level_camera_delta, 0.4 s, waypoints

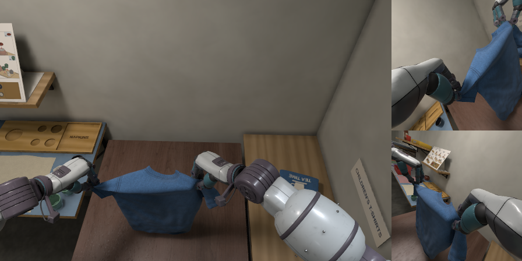R -11 802 490, -34 94 8, -48 -25 84, 0, tips 22 48 154, 31 65 156, 5 58 153. L -351 830 509, 15 95 28, -47 32 -83, 0, tips 20 -47 153, 31 -63 155, 6 -62 154. Base. Camera 1218, -2 75 66, 100 2 0

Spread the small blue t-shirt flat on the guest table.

R501536502497503498500t504536484i496474488m502492495 L502551501495500503500t505465485i497523489m501510495 B500500500
